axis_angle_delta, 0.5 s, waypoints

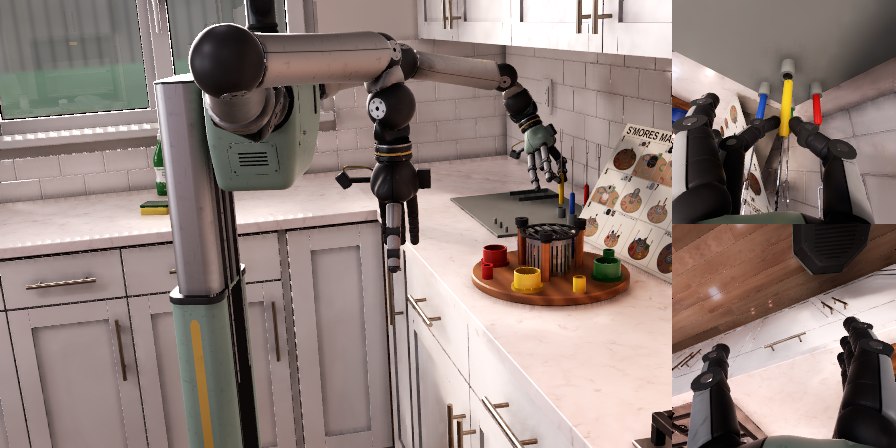R 338 -357 193, 0 0 -100, 0 100 0, 126, tips 0 -75 145, 23 74 147, 0 74 147, -23 74 147. L 690 511 116, 43 -36 -83, 61 79 -3, 7, tips 0 14 144, 23 -79 145, 0 -11 146, -23 -84 143. Base. Camera 455 -1612 573, -16 95 -26, 99 15 -7

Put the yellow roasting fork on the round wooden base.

right position: 0.0 -0.1 0.0; rotation: 0.17 -0.93 -0.34 0.1; thumb: 0.0 0.0 0.0; index: 0.0 0.0 0.0; middle: 0.0 0.0 0.0; ring: 0.0 0.0 0.0
left position: -1.9 -7.4 2.0; rotation: 0.19 -0.94 0.28 0.2; gripper: 0.0; thumb: 0.0 -0.9 -0.4; index: 0.0 0.1 0.0; middle: 0.0 1.5 -0.7; ring: 0.0 -0.4 -0.2
base: 0.0 0.0 0.0
